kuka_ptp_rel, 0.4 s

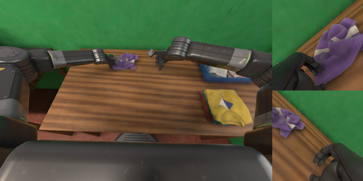R joints 87 42 -91 111 50 -71 69, 510 -130 133, 0 0 -100, 99 10 0, 27, tips 15 26 125, 24 68 126, 6 67 126, -10 40 66, -21 40 59. L joints 87 37 -112 84 46 -43 72, 607 194 23, 5 0 -100, -100 4 -5, 27, tips 15 -26 124, 23 -67 125, 6 -67 125, -10 -40 66, -21 -39 59. Torso joints 294. Base. Camera 81 2 568, 50 1 -87, 2 -100 0

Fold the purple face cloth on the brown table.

R: PTP_REL {A1 0.00, A2 -0.03, A3 0.00, A4 -0.07, A5 0.02, A6 0.02, A7 -0.03}
R: GRIP(26.4)
L: PTP_REL {A1 -0.65, A2 -0.16, A3 -0.08, A4 -0.77, A5 -0.04, A6 1.05, A7 -0.77}
L: GRIP(26.2)
L: SET_thumb({thumb_x -0.1, thumb_y -1.6, thumb_z 0.0})
L: SET_index({index_x 0.0, index_y 1.7, index_z 0.0})
L: SET_middle({middle_x 0.0, middle_y 1.1, middle_z -0.1})
